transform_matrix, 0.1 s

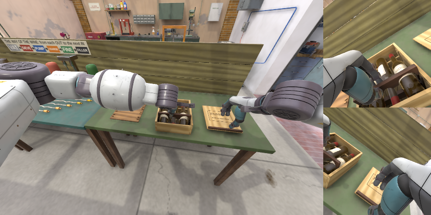R 646 -261 178, 10 1 -99, 99 10 10, 54, tips 21 21 153, 34 95 155, 9 96 154. L 708 21 119, 11 0 -99, -99 -4 -11, 6, tips 22 -46 153, 34 -72 155, 9 -73 154. Base. Camera 235 12 553, 77 11 -63, 14 -99 0
right matrix: -0.096 0.990 0.103 0.646 0.995 0.096 0.011 -0.261 0.001 0.103 -0.995 0.178; gripper: 0.054; thumb: 0.021 0.021 0.153; index: 0.034 0.095 0.155; middle: 0.009 0.096 0.154
left matrix: 0.036 -0.994 0.106 0.708 -0.999 -0.037 -0.003 0.021 0.007 -0.106 -0.994 0.119; gripper: 0.006; thumb: 0.022 -0.046 0.153; index: 0.034 -0.072 0.155; middle: 0.009 -0.073 0.154
base: 0.000 0.000 0.000

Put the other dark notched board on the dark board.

right thumb: 0.021 0.020 0.153; index: 0.034 0.096 0.155
left matrix: 0.036 -0.993 0.108 0.708 -0.999 -0.037 -0.004 0.021 0.008 -0.108 -0.994 0.112; gripper: 0.000; thumb: 0.024 -0.065 0.146; index: 0.032 -0.064 0.152; middle: 0.008 -0.064 0.150
